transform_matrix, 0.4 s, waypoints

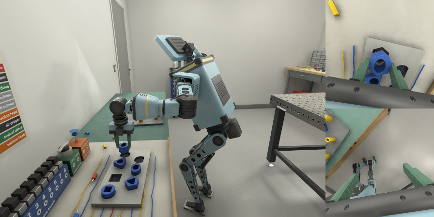R 307 -303 331, 0 0 -100, 0 -100 0, 110. L 182 702 73, 0 0 -100, -89 -45 -1, 47. Base. Camera -381 1263 528, 48 -81 -33, -87 -49 -4
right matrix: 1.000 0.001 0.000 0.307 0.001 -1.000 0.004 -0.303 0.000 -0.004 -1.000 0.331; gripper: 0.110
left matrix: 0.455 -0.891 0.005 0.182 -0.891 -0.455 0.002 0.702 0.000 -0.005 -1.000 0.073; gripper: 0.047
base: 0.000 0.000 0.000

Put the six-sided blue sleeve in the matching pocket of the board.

left matrix: 0.462 -0.887 0.006 0.183 -0.887 -0.462 0.002 0.700 0.001 -0.006 -1.000 0.059; gripper: 0.039
